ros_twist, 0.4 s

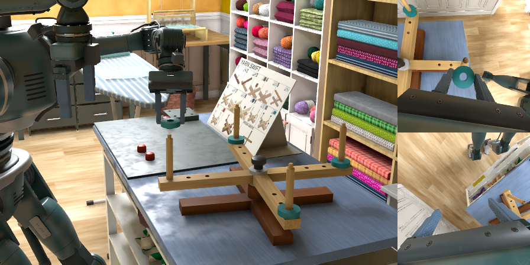R 353 -326 360, 0 0 -100, 0 100 0, 110. L 464 -22 238, 8 -50 -86, -99 -17 1, 48. Base. Camera 744 -1241 634, -16 93 -33, 99 17 0

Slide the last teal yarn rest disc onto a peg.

right_twist: {linear: {x: 0.000, y: 0.000, z: 0.000}, angular: {x: 0.00, y: 0.00, z: 0.00}}
right_gripper: {position: 0.110}
left_twist: {linear: {x: 0.007, y: -0.053, z: -0.002}, angular: {x: 0.00, y: 0.00, z: 0.00}}
left_gripper: {position: 0.038}
cmd_vel: {linear: {x: 0.000, y: 0.000}, angular: {z: 0.000}}
